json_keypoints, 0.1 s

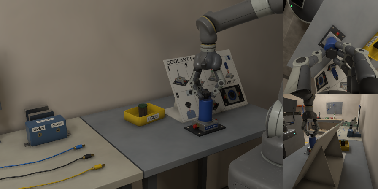R 509 -196 167, 0 0 -100, 90 43 0, 35, tips 0 -27 176, 30 21 177, 0 31 179, -30 21 178. Camera -318 885 607, 72 -62 -31, -66 -75 -3
{"arm": {"points": [509.8, -195.7, 287.3, 484.8, -208.1, 167.4, 534.1, -184.4, 167.1], "thumb": [0.0, -27.4, 175.8], "index": [30.3, 21.4, 177.5], "middle": [0.0, 30.6, 178.9], "ring": [-30.3, 20.7, 177.6]}}

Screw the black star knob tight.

{"arm": {"points": [508.9, -194.9, 287.2, 489.6, -195.3, 167.1, 529.3, -195.3, 167.2], "thumb": [0.0, -22.8, 174.6], "index": [30.3, 21.8, 177.6], "middle": [0.0, 22.7, 176.9], "ring": [-30.3, 21.0, 177.8]}}
